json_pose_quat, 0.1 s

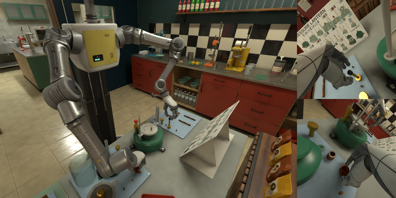R 619 -201 26, 0 0 -100, -24 97 0, 21, tips 14 25 134, 16 77 135, 7 47 80, -11 44 71. L 550 197 111, 0 0 -100, -100 -1 0, 32, tips 15 -26 135, 25 -75 135, 7 -75 135, -11 -44 72. Base. Camera 980 -506 700, -59 65 -48, 74 67 0
{"right": {"position": [0.619, -0.201, 0.026], "rotation": [0.000, -0.123, 0.992, 0.000], "gripper": 0.021, "thumb": [0.014, 0.025, 0.134], "index": [0.016, 0.077, 0.135], "middle": [0.007, 0.047, 0.080], "ring": [-0.011, 0.044, 0.071]}, "left": {"position": [0.550, 0.197, 0.111], "rotation": [0.001, -0.709, 0.705, 0.002], "gripper": 0.032, "thumb": [0.015, -0.026, 0.135], "index": [0.025, -0.075, 0.135], "middle": [0.007, -0.075, 0.135], "ring": [-0.011, -0.044, 0.072]}, "base": [0.000, 0.000, 0.000]}

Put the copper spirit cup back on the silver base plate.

{"right": {"position": [0.619, -0.202, 0.026], "gripper": 0.016, "thumb": [0.015, 0.029, 0.134], "index": [0.016, 0.073, 0.135], "ring": [-0.010, 0.044, 0.070]}, "left": {"position": [0.549, 0.197, 0.100], "rotation": [0.001, -0.709, 0.705, 0.001], "gripper": 0.033, "thumb": [0.014, -0.027, 0.134], "index": [0.026, -0.075, 0.135]}}
